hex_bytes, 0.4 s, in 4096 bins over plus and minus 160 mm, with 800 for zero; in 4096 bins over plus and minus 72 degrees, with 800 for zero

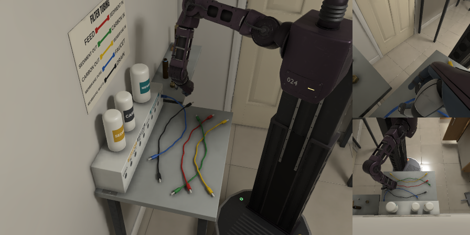R 22 887 1193, -41 79 46, 91 39 15, 17, tips 13 18 104, 13 60 105, 6 37 62, -8 34 56, -18 33 50. Base. Camera 1851, 0 67 75, 100 0 0

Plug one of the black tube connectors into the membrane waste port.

7B186274969990EA00C90800800800800800800800800800800800800800800800800800800
